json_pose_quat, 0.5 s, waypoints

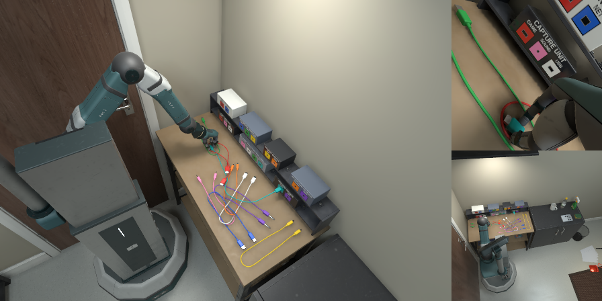R 35 -527 17, -12 -2 -99, 10 -100 0, 5, tips 15 32 125, 16 59 126, 6 44 64. Base. Camera -712 -136 977, 55 -35 -76, -51 -86 3
{"arm": {"position": [0.035, -0.527, 0.017], "rotation": [0.005, 0.997, 0.050, -0.062], "gripper": 0.005, "thumb": [0.015, 0.032, 0.125], "index": [0.016, 0.059, 0.126], "middle": [0.006, 0.044, 0.064]}, "base": [0.000, 0.000, 0.000]}

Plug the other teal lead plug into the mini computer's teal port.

{"arm": {"position": [0.041, -0.508, 0.041], "rotation": [-0.032, 0.986, 0.124, -0.103], "gripper": 0.000, "thumb": [0.018, 0.059, 0.114], "index": [0.021, 0.032, 0.114]}}
